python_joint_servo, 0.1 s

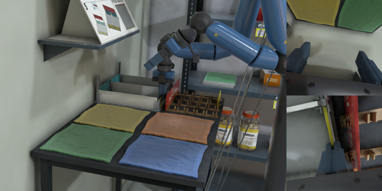R joints -17 2 88 0 -90 -73, 431 -105 867, 0 0 -100, -100 -1 0, 4. L joints 12 -27 144 9 -72 -11, 402 250 1098, 71 0 -70, 0 100 1, 94. Torso joints 822. Base. Camera 83 1574 1395, 24 -92 -30, -96 -27 6
right.servo_j([-0.303, 0.040, 1.537, 0.004, -1.577, -1.276])
right.gripper.move(0.004)
left.servo_j([0.204, -0.473, 2.507, 0.151, -1.260, -0.198])
left.gripper.move(0.094)
torso.move(0.822)
base.move(0.000, 0.000, 0.000)

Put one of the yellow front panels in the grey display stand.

right.servo_j([-0.303, 0.041, 1.525, 0.004, -1.566, -1.275])
right.gripper.move(0.016)
left.servo_j([0.202, -0.467, 2.506, 0.149, -1.265, -0.196])
